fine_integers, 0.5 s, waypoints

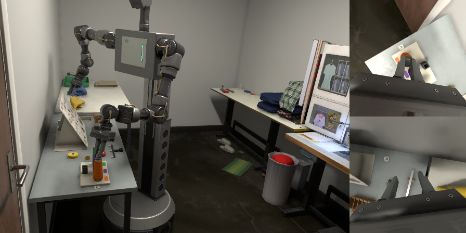R 152 -674 184, 50 -9 -86, -17 -98 0, 53. L 593 267 152, 35 9 -93, 24 -97 0, 15. Base. Camera 1307 1224 750, -76 -56 -31, -61 78 9
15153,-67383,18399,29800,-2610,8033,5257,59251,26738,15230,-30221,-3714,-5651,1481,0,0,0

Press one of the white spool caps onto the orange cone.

15180,-67383,18397,29798,-2608,8029,5257,59243,26733,13112,-30224,-3706,-5647,736,-1,0,5
